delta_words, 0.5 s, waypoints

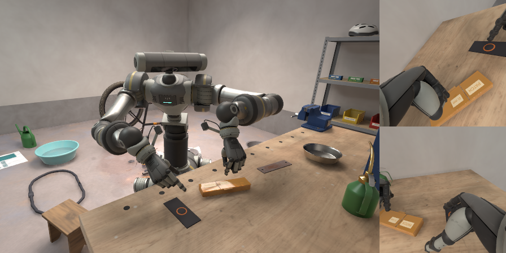R -22 380 568, 69 69 22, 28 2 -96, 51, tips 13 -4 105, 12 83 106, 6 36 62, -8 34 55, -18 33 50. L 133 378 612, -7 100 6, -28 -7 96, 0, tips 18 -37 67, 15 -38 104, 5 -36 62, -8 -34 55, -18 -32 50. Camera 444, 1 34 94, 100 -2 0

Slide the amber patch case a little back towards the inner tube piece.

R left 48 up 46 near 14 tipaway 0 open 1t500499500i501500500m500500500r500500500l500500499 L down 1 tipaway 0t501499500i500498501m500500500r500500500l500500500
